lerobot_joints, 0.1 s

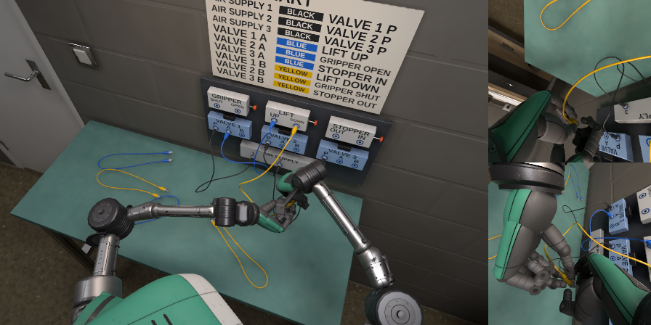R joints 120 35 -86 86 96 -83 -15, 573 -107 226, 7 -38 -92, 45 84 -31, 12, tips 17 27 107, 18 66 107, 7 44 73, -10 41 64, -21 39 57. L joints 98 32 -72 113 66 -54 -105, 551 -90 242, 86 -50 -7, 34 48 81, 4, tips 15 -38 124, 24 -57 126, 6 -57 125, -10 -43 56, -22 -42 51. Torso joints 179. Base. Camera 50 -138 1104, 56 20 -80, 34 -94 -1
{"right_j1.pos": 119.9, "right_j2.pos": 34.7, "right_j3.pos": -86.3, "right_j4.pos": 85.7, "right_j5.pos": 95.7, "right_j6.pos": -83.4, "right_j7.pos": -15.4, "right_grip.pos": 13, "right_thumb_x.pos": 16.9, "right_thumb_y.pos": 27.5, "right_thumb_z.pos": 106.7, "right_index_x.pos": 17.5, "right_index_y.pos": 66.1, "right_index_z.pos": 107.4, "right_middle_x.pos": 6.6, "right_middle_y.pos": 43.6, "right_middle_z.pos": 73.0, "right_ring_x.pos": -9.9, "right_ring_y.pos": 40.6, "right_ring_z.pos": 64.1, "right_little_x.pos": -21.2, "right_little_y.pos": 38.7, "right_little_z.pos": 57.3, "left_j1.pos": 97.9, "left_j2.pos": 32.1, "left_j3.pos": -72.4, "left_j4.pos": 112.7, "left_j5.pos": 66.5, "left_j6.pos": -54.5, "left_j7.pos": -105.2, "left_grip.pos": 4, "left_thumb_x.pos": 14.8, "left_thumb_y.pos": -38.3, "left_thumb_z.pos": 124.0, "left_index_x.pos": 24.4, "left_index_y.pos": -57.5, "left_index_z.pos": 125.5, "left_middle_x.pos": 5.8, "left_middle_y.pos": -56.6, "left_middle_z.pos": 124.9, "left_ring_x.pos": -9.7, "left_ring_y.pos": -43.0, "left_ring_z.pos": 55.6, "left_little_x.pos": -22.0, "left_little_y.pos": -41.6, "left_little_z.pos": 51.0, "t1.pos": 179.4, "forward.pos": 0.0, "left.pos": 0.0, "turn_left.pos": 0.0}

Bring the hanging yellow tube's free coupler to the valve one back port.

{"right_j1.pos": 120.4, "right_j2.pos": 32.7, "right_j3.pos": -85.8, "right_j4.pos": 81.4, "right_j5.pos": 96.1, "right_j6.pos": -84.5, "right_j7.pos": -17.6, "right_grip.pos": 13, "right_thumb_x.pos": 16.9, "right_thumb_y.pos": 27.6, "right_thumb_z.pos": 106.7, "right_index_x.pos": 17.5, "right_index_y.pos": 66.2, "right_index_z.pos": 107.3, "right_middle_x.pos": 6.6, "right_middle_y.pos": 43.7, "right_middle_z.pos": 73.7, "right_ring_x.pos": -9.9, "right_ring_y.pos": 40.6, "right_ring_z.pos": 66.1, "right_little_x.pos": -20.6, "right_little_y.pos": 38.8, "right_little_z.pos": 58.9, "left_j1.pos": 97.2, "left_j2.pos": 35.3, "left_j3.pos": -72.0, "left_j4.pos": 114.6, "left_j5.pos": 65.0, "left_j6.pos": -54.5, "left_j7.pos": -103.7, "left_grip.pos": 0, "left_thumb_x.pos": 15.9, "left_thumb_y.pos": -47.3, "left_thumb_z.pos": 121.0, "left_index_x.pos": 22.8, "left_index_y.pos": -50.7, "left_index_z.pos": 123.3, "left_middle_x.pos": 5.8, "left_middle_y.pos": -52.5, "left_middle_z.pos": 122.9, "left_ring_x.pos": -9.8, "left_ring_y.pos": -43.3, "left_ring_z.pos": 55.5, "left_little_x.pos": -21.5, "left_little_y.pos": -41.0, "left_little_z.pos": 51.9, "t1.pos": 179.4, "forward.pos": 0.0, "left.pos": 0.0, "turn_left.pos": 0.0}
